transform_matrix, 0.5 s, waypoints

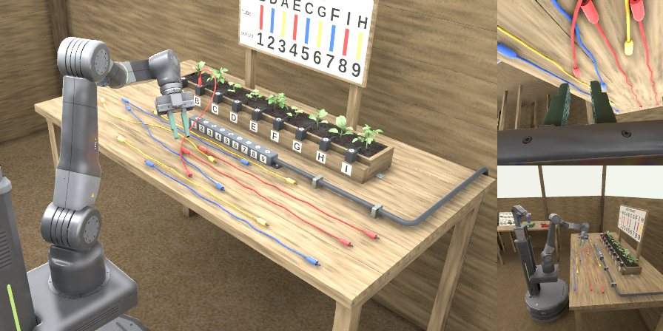R 463 32 89, -25 -60 -76, 91 -42 4, 24. Base. Camera -504 -1163 866, 63 59 -50, 70 -71 4
matrix: 0.346 0.906 -0.245 0.463 0.676 -0.421 -0.605 0.032 -0.651 0.043 -0.758 0.089; gripper: 0.024
base: 0.000 0.000 0.000

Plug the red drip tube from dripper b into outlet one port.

matrix: 0.271 0.925 -0.268 0.431 0.656 -0.381 -0.652 -0.028 -0.705 0.001 -0.709 0.041
